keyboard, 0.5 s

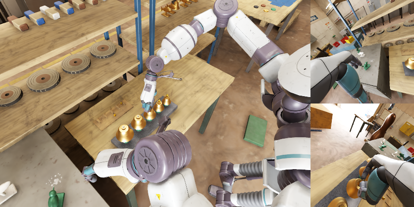R -11 846 666, 1 100 0, -40 1 -92, 0, tips 24 42 133, 28 70 136, 9 56 78. L -90 554 187, 0 100 1, 99 0 -10, 119, tips 21 14 152, 30 -130 154, 6 -130 154. Base. Camera 992, 2 77 64, 100 -3 0

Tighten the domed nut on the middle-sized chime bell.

R> a1 w1 e15
